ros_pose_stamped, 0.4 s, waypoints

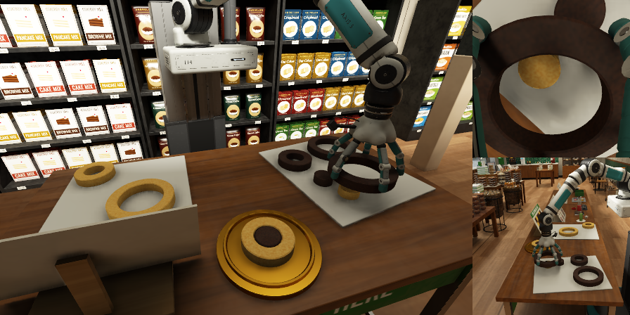R 632 314 91, 0 1 -100, -1 100 1, 158, tips 0 -94 143, 87 -29 144, 55 75 144, -55 75 144, -89 -29 144. Base. Camera 1014 -206 431, -82 32 -48, 37 93 -1
pose: {position: {x: 0.6319, y: 0.3138, z: 0.0914}, orientation: {x: -0.006, y: 1.000, z: 0.003, w: 0.001}}
gripper: {position: 0.1581}
thumb: {thumb_x: 0.0000, thumb_y: -0.0940, thumb_z: 0.1434}
index: {index_x: 0.0873, index_y: -0.0287, index_z: 0.1444}
middle: {middle_x: 0.0548, middle_y: 0.0753, middle_z: 0.1441}
ring: {ring_x: -0.0549, ring_y: 0.0754, ring_z: 0.1441}
little: {little_x: -0.0886, little_y: -0.0287, little_z: 0.1443}
base: {forward: 0.0000, left: 0.0000, turn_left: 0.000}

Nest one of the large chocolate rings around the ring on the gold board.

pose: {position: {x: 0.6542, y: 0.2143, z: 0.0951}, orientation: {x: -0.005, y: 1.000, z: 0.000, w: 0.000}}
gripper: {position: 0.1565}
thumb: {thumb_x: 0.0000, thumb_y: -0.0906, thumb_z: 0.1446}
index: {index_x: 0.0822, index_y: -0.0269, index_z: 0.1468}
middle: {middle_x: 0.0512, middle_y: 0.0714, middle_z: 0.1465}
ring: {ring_x: -0.0516, ring_y: 0.0710, ring_z: 0.1463}
little: {little_x: -0.0837, little_y: -0.0276, little_z: 0.1463}
base: {forward: -0.0001, left: -0.0001, turn_left: 0.000}
